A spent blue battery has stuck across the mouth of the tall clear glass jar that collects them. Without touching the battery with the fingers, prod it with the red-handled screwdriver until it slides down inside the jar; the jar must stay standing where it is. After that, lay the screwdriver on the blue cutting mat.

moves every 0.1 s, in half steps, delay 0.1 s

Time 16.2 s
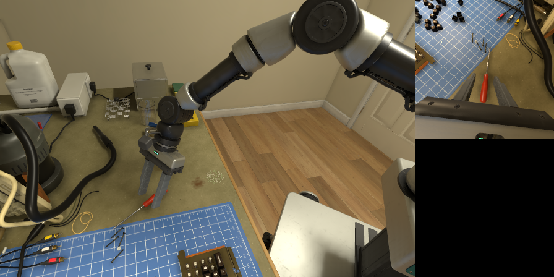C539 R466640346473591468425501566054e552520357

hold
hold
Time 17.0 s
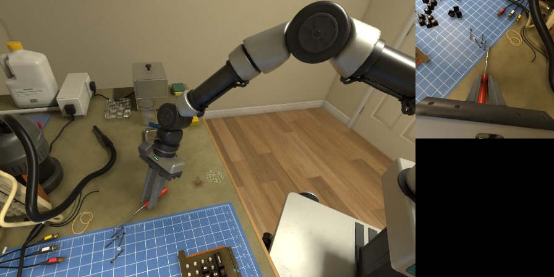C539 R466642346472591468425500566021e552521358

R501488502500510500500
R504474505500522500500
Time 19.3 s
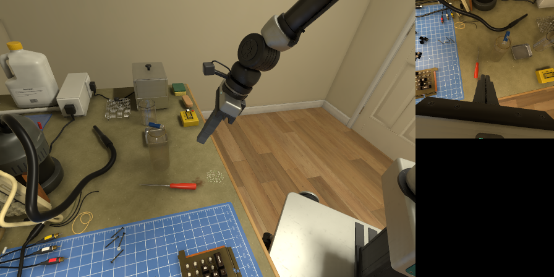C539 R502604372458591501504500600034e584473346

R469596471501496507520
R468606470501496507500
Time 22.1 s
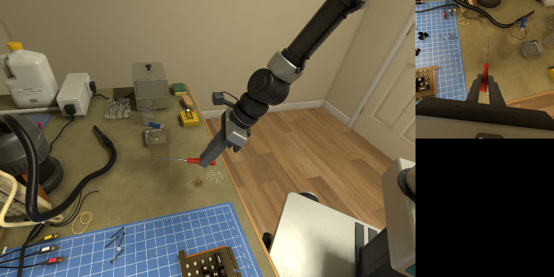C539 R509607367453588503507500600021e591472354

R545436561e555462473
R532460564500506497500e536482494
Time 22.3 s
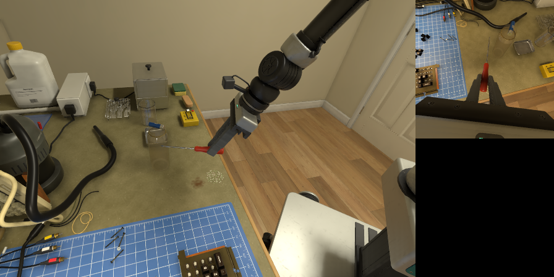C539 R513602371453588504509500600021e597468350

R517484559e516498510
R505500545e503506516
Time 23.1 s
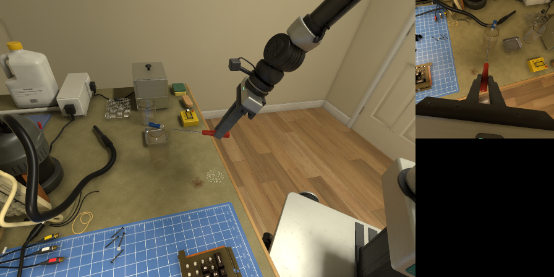C539 R515600381455589505511500599021e598469353

R488500504
R476500509
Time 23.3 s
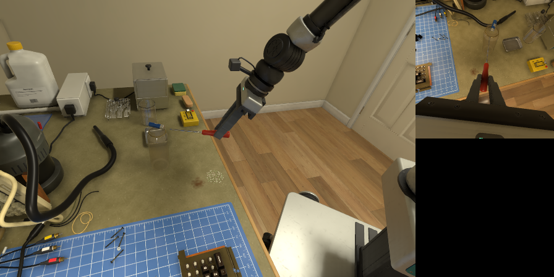C539 R514600381455589505511500599021e598469353

R470502511
R474502509
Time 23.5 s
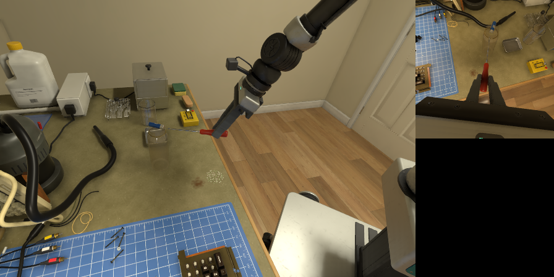C539 R512600382455589505511500599021e596470353

R479500506501500502500
R483498504
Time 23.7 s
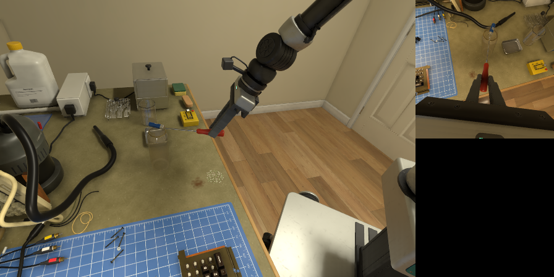C539 R510600383455589505511500599021e594470353

R484498505
R485500504
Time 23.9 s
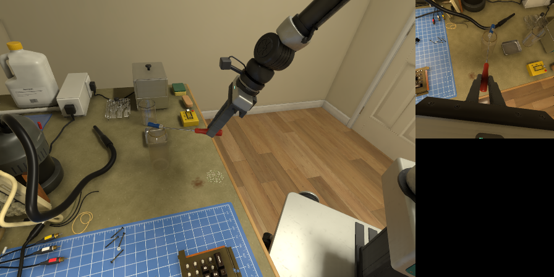C539 R509600383454589505511500599021e594471353

hold
R496500501
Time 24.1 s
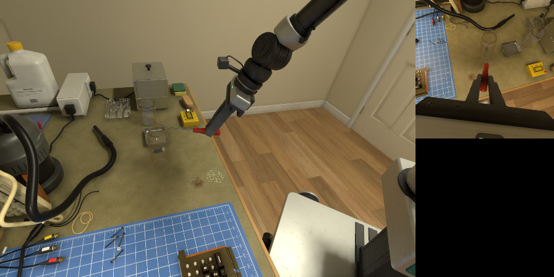C539 R508600383454589505511500599021e593471353

hold
hold
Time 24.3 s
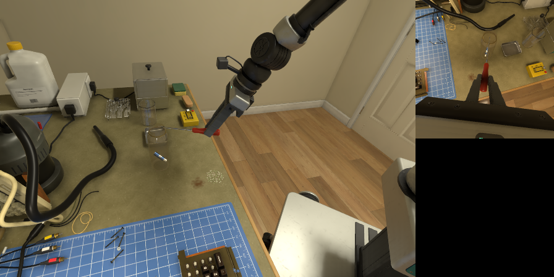C539 R508600383454589505511500599021e593471353

hold
hold
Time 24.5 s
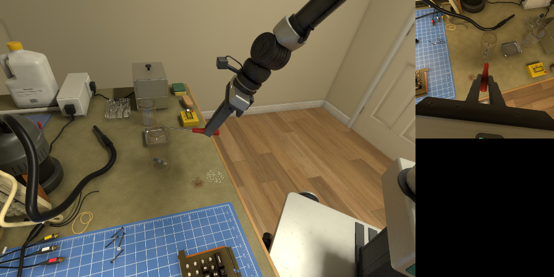C539 R508600383454589505511500599021e593471353

hold
hold
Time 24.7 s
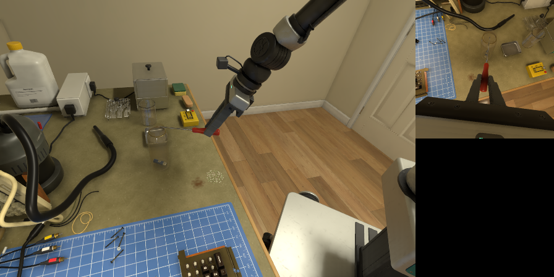C539 R508600384454589505511500599021e593471353

hold
hold
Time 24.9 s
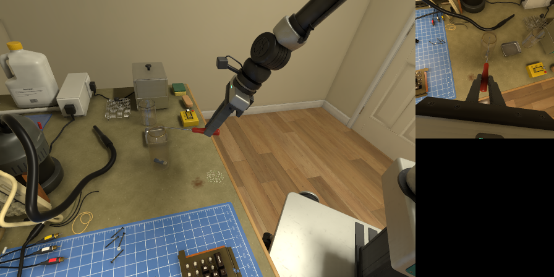C539 R508600384454589505511500599021e593471353

hold
R511496476500496500500
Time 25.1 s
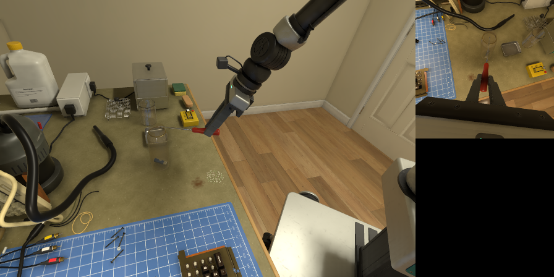C539 R508600383454589505511500599021e593471353

R519494448498490501500
R525508417498484501500
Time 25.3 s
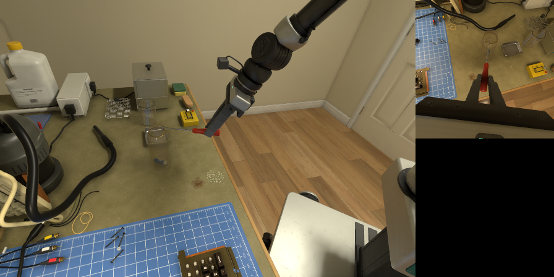C539 R509600380454589504509500600021e594470353

R526530399498480501500
R521552393500480500500
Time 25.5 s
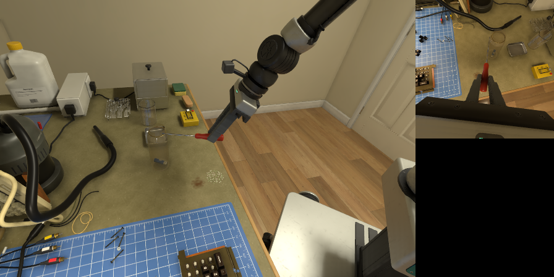C539 R511601372453588501503500600021e596469353

R518568392500480500500
R512578397498480501500
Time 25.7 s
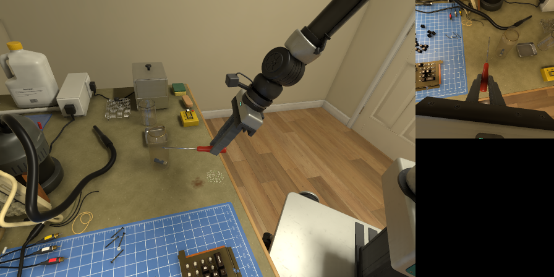C539 R513607363453588499497500600021e595471356

R508586403498482501500
R506592410498484501500
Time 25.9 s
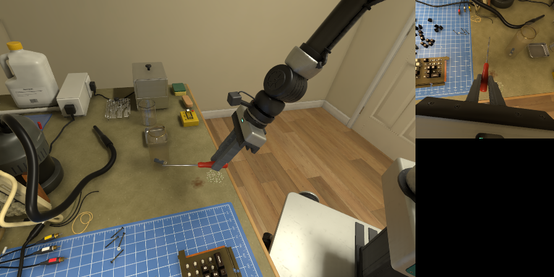C539 R514614354453588496492500600021e592476362

R503596412498486501500
R501596422498488501500
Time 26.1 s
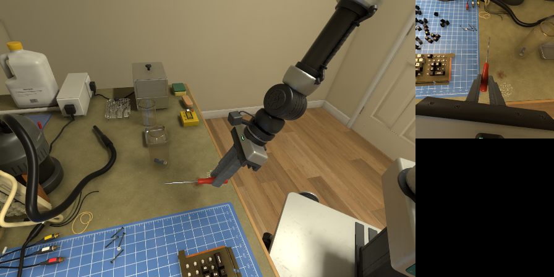C539 R514622347453588494487500599021e587483368

R498592432498488501500
R498580444e444584533
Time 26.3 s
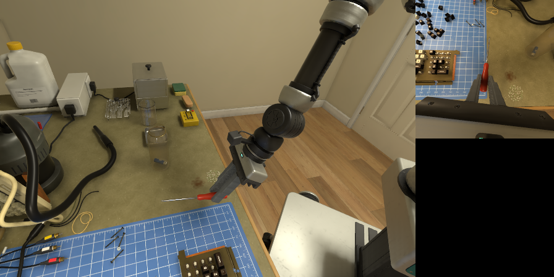C539 R514632339453588492483501599021e582491373

R498566460500494500500
R499550477
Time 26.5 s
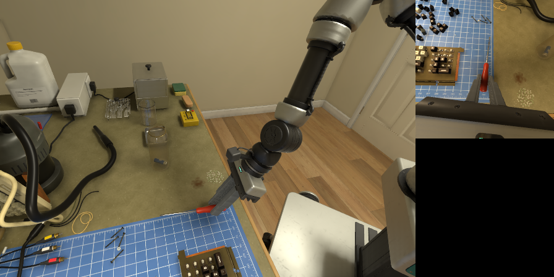C539 R514637337453588491482501598021e577498375

R500534487
R501520494
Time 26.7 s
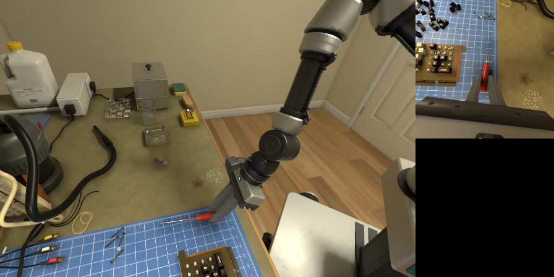C539 R514641335454588491481501598021e575501375

hold
hold
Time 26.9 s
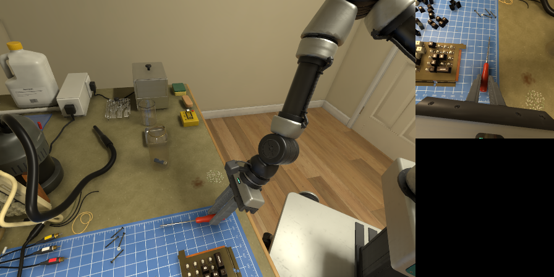C539 R514641335454588491481500598021e575503376

hold
R500500500501500502533
hold
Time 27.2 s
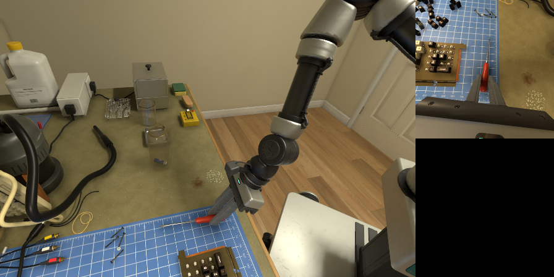C539 R514641335454588491481500598021e575503376

hold
hold
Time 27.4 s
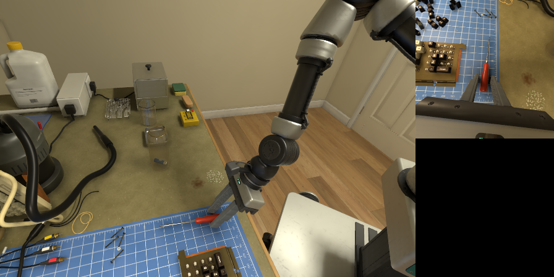C539 R514641335453588491481500598054e575503376

R502496499
R506474501
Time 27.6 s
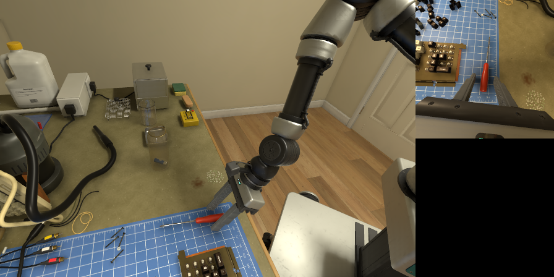C539 R514641335453588491481500598054e575503376

R513446503
R523416507
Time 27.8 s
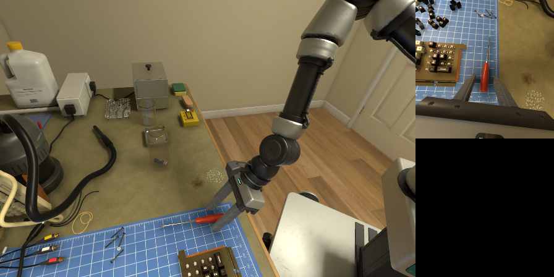C539 R514639335453588491481500598054e577499375

R535398508
R539398507
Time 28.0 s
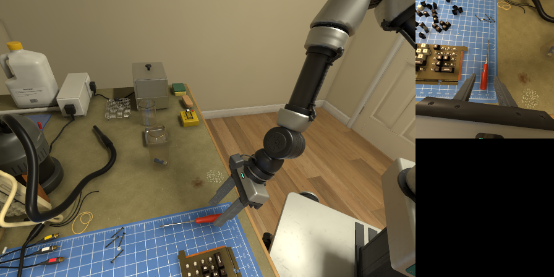C539 R516632336453588491481500598054e582490372

R539410507
R531434506
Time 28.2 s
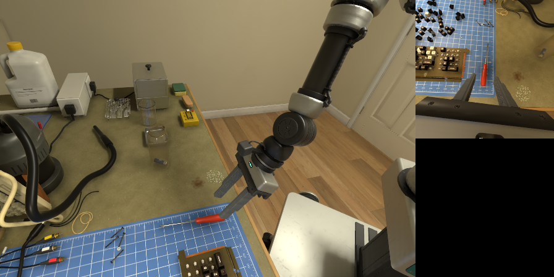C539 R520623336453588491481500598054e589482368

R522458505
R514478501
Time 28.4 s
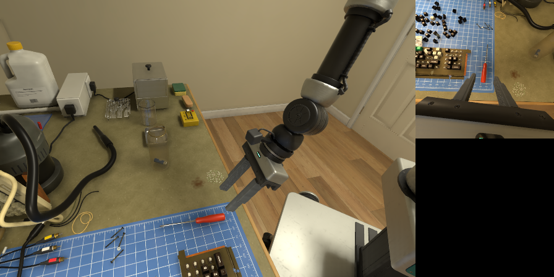C539 R522617337453588491481500598054e593477365

hold
hold
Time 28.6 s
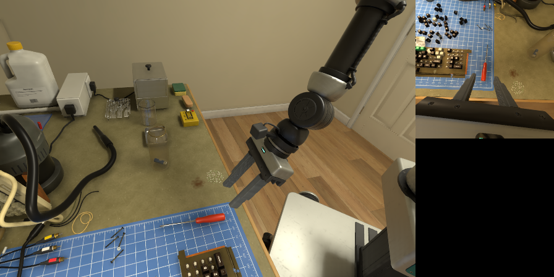C539 R523615337453588491481500598054e595476364

hold
hold
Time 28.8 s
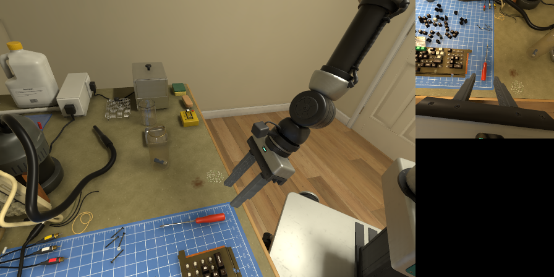C539 R524615337453588491481500598054e595476364

hold
hold
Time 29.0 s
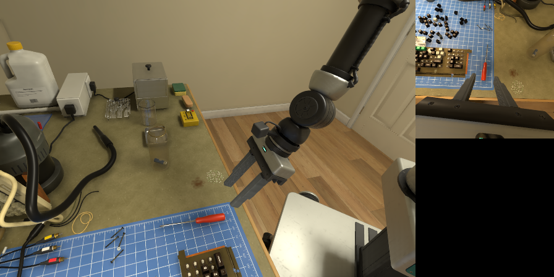C539 R524615337453588491481500598054e595476364

hold
hold
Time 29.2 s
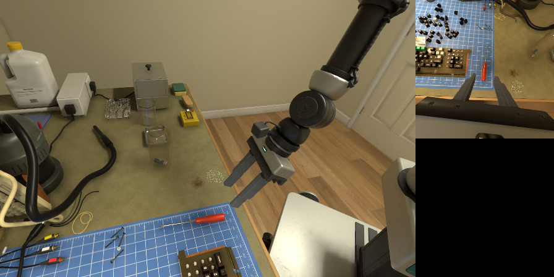C539 R524615337453588491481500598054e595476364

hold
hold
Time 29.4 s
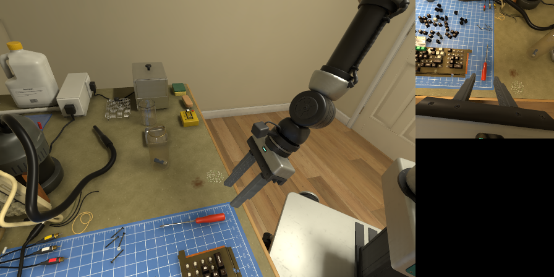C539 R524615337453588491481500598054e595476364

done
